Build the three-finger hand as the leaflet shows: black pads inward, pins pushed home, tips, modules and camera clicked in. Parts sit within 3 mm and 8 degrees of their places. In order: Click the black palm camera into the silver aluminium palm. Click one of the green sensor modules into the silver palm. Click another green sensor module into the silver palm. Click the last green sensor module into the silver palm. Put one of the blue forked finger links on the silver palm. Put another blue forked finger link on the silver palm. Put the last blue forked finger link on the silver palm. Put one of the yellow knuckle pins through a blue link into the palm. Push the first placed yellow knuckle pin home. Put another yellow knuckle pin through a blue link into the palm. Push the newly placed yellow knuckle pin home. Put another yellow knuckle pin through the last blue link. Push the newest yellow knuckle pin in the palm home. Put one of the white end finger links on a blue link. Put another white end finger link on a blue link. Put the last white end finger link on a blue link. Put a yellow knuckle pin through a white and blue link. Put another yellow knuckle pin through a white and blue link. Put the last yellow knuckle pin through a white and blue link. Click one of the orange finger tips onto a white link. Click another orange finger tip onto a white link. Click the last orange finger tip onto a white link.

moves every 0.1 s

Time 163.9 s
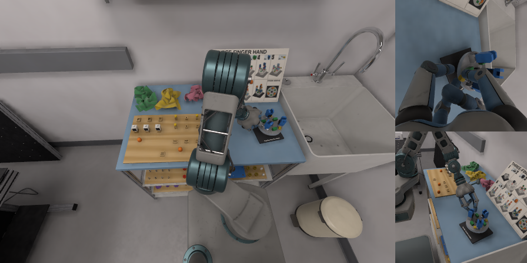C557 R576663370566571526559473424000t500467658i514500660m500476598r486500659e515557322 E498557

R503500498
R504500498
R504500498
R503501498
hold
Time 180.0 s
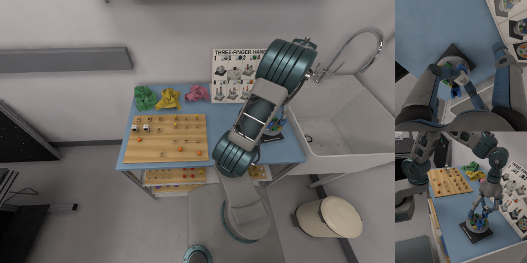C557 R592646380503600500598496519025t500479656i597500656m500523657r402500656e548555327 E498557

R500499500
R500489500t500497500i502500499m500502500r498500499
R498479500t500497500i514500492m500502500r487500493
R491476499500499500500t500497501i515500491m500502501r482500489
R481479499500497500500t500497501i517500489
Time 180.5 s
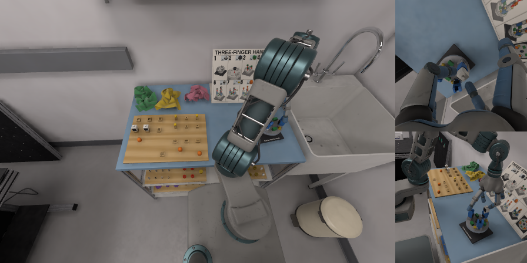C557 R590638380503600501598496521033t500474657i609500649m500526657r390500649e546554325 E498557

R465486499500492500500i513500491m500502501r487500491
R451493499499485500500i510500493r491500494
R442500498499476500500t500499500i508500494r493500495
R439504497498469500500i506500495r495500495
R438506497498465500500r497500497e469497487
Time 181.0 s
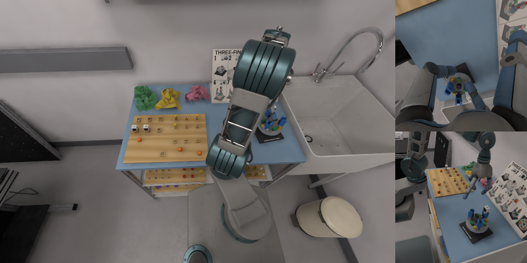C557 R563636379504600501582496557037t500472657i623500639m500528657r378500640e532550317 E498557

R438507497498464500500
R438508497497464501500r498500499
R439508497497464501500
R439509497498464501500
R438510496498464501500
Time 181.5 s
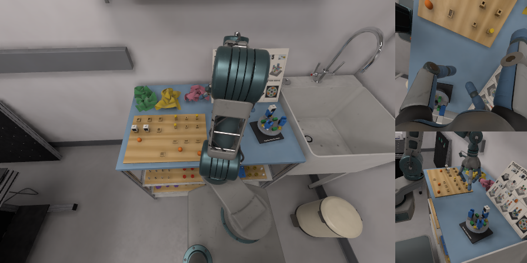C557 R530641377503600499530500596037t500472657i624500638m500528657r376500638e519549312 E498557

R439510496498464501500
R440510496498463502500
R439511496499463502500
R439511496500463502500
R439511495500463502500
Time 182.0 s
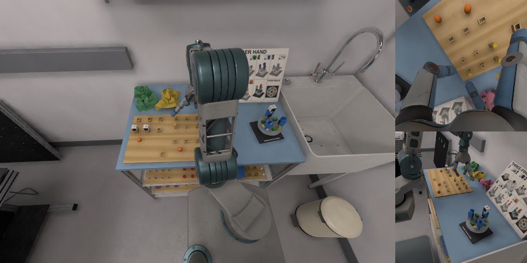C557 R498647375502600499463502593037t500472657i624500638m500528657r376500638e510550312 E498557

R440511495500462502500
R440512495500462502500e475506506
R439512495501462502500
R439513494501462501500
R440513494501462501500
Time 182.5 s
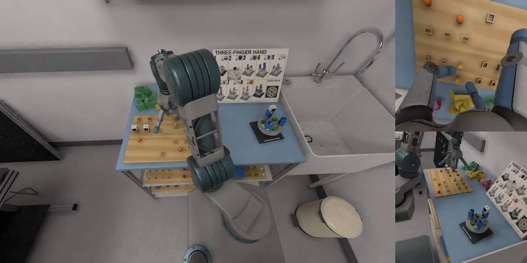C557 R466653372501600500411501546037t500472657i624500638m500528657r376500638e497554316 E498557

R441513494500464501500
R441513493500466501500
R445513494500473501500
R451513494501482501500
R461511495501490501500
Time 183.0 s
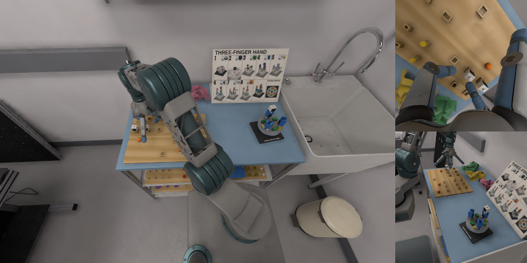C557 R437660369501600500400501499037t500472657i624500638m500528657r376500638e481562321 E498557

R472510497
R484510499500499501500
R493510499
R499506500
hold
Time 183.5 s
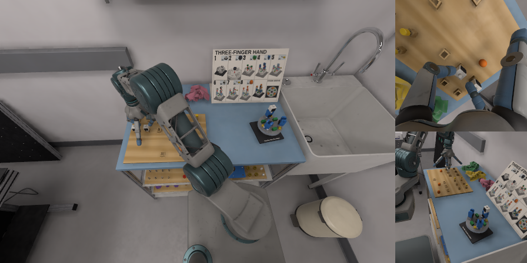C557 R431665368500600500400500497037t500472657i624500638m500528658r376500638e476566322 E498557

hold
hold
R500500500
R500504500
R501510500501500500500
R502514501
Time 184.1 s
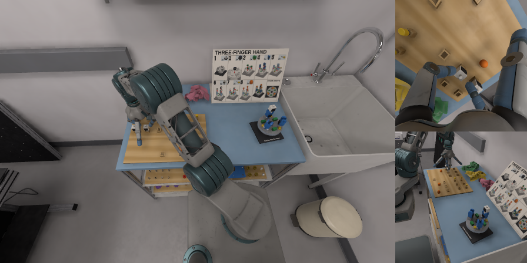C557 R431667368500600500400500497037t500472657i624500638m500528657r376500638e475567323 E498557

R501514500
R501510500
hold
hold
hold
